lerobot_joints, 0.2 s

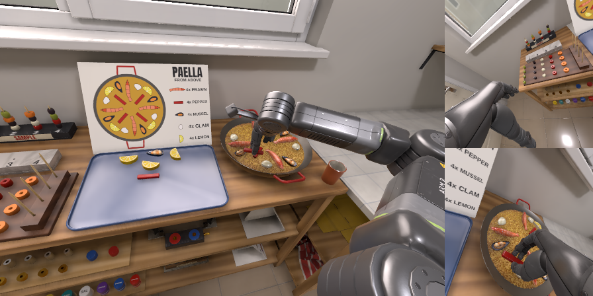R joints 111 89 -98 123 56 -90 84, 418 -466 91, 0 0 -100, 63 -77 0, 10, tips 15 33 124, 24 57 126, 6 58 126, -10 42 57, -22 41 51. L joints 74 76 -27 112 80 -97 28, 443 400 241, 0 0 -100, -100 0 0, 96, tips 15 12 123, 21 -106 124, 4 -106 125, -13 -107 122, -28 -104 102. Torso joints 193. Base. Head -39 34. Camera 136 -56 486, 56 -52 -64, -62 -78 9
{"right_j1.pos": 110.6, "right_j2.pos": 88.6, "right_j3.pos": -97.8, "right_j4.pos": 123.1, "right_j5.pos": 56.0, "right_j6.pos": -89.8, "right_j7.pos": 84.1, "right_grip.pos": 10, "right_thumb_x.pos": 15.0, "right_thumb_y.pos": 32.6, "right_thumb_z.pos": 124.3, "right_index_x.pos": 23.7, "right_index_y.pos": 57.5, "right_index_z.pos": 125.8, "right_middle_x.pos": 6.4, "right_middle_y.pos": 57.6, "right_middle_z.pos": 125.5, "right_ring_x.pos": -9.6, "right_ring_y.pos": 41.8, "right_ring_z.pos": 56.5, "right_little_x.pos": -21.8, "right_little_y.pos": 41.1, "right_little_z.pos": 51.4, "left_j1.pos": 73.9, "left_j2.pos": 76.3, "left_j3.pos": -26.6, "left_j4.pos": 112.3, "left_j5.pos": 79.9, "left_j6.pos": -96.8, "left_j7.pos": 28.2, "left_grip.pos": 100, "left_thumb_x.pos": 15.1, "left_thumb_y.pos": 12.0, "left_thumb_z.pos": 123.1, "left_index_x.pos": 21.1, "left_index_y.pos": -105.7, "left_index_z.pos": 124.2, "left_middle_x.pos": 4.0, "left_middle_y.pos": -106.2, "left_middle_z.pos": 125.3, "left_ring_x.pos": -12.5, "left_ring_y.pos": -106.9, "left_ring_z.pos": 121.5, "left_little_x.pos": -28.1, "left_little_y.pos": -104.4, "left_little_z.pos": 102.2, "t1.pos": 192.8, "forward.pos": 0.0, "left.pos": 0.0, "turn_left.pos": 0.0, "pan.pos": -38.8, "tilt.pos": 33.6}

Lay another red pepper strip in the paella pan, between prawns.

{"right_j1.pos": 111.2, "right_j2.pos": 92.8, "right_j3.pos": -96.7, "right_j4.pos": 115.4, "right_j5.pos": 55.0, "right_j6.pos": -89.8, "right_j7.pos": 80.5, "right_grip.pos": 0, "right_thumb_x.pos": 16.2, "right_thumb_y.pos": 46.4, "right_thumb_z.pos": 120.3, "right_index_x.pos": 22.1, "right_index_y.pos": 50.4, "right_index_z.pos": 123.1, "right_middle_x.pos": 5.9, "right_middle_y.pos": 50.9, "right_middle_z.pos": 122.6, "right_ring_x.pos": -10.6, "right_ring_y.pos": 42.6, "right_ring_z.pos": 55.7, "right_little_x.pos": -21.8, "right_little_y.pos": 41.9, "right_little_z.pos": 50.5, "left_j1.pos": 75.2, "left_j2.pos": 75.9, "left_j3.pos": -26.3, "left_j4.pos": 112.1, "left_j5.pos": 80.0, "left_j6.pos": -98.1, "left_j7.pos": 28.1, "left_grip.pos": 100, "left_thumb_x.pos": 15.1, "left_thumb_y.pos": 12.0, "left_thumb_z.pos": 123.1, "left_index_x.pos": 21.1, "left_index_y.pos": -105.7, "left_index_z.pos": 124.2, "left_middle_x.pos": 4.0, "left_middle_y.pos": -106.2, "left_middle_z.pos": 125.3, "left_ring_x.pos": -12.5, "left_ring_y.pos": -106.9, "left_ring_z.pos": 121.5, "left_little_x.pos": -28.1, "left_little_y.pos": -104.4, "left_little_z.pos": 102.2, "t1.pos": 188.0, "forward.pos": -0.2, "left.pos": -0.1, "turn_left.pos": 0.0, "pan.pos": -38.7, "tilt.pos": 33.6}
